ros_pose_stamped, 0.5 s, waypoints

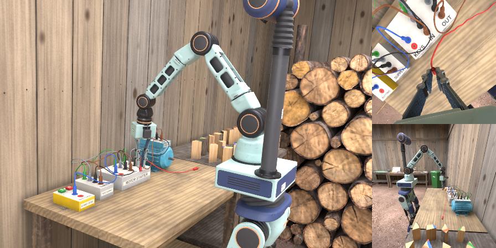R 532 23 146, 8 -3 -100, -51 -86 -1, 13. Base. Camera -438 1335 646, 49 -85 -19, -86 -51 6
pose: {position: {x: 0.5323, y: 0.0226, z: 0.1461}, orientation: {x: 0.964, y: -0.264, z: 0.041, w: 0.004}}
gripper: {position: 0.0128}
base: {forward: 0.0000, left: 0.0000, turn_left: 0.000}

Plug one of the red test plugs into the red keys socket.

pose: {position: {x: 0.5830, y: 0.0176, z: 0.1607}, orientation: {x: 0.970, y: -0.035, z: 0.240, w: 0.006}}
gripper: {position: 0.0068}
base: {forward: 0.0001, left: 0.0001, turn_left: 0.000}
